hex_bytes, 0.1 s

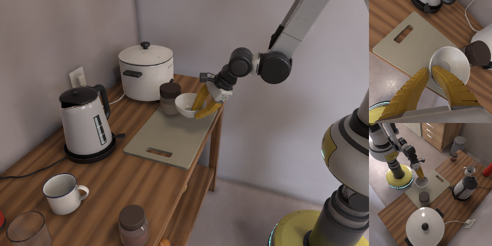R 46 544 834, -49 85 18, -36 -39 85, 7. Camera 644, 0 57 82, 100 -1 0

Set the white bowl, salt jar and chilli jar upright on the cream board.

8788018B180E8117DAFC4
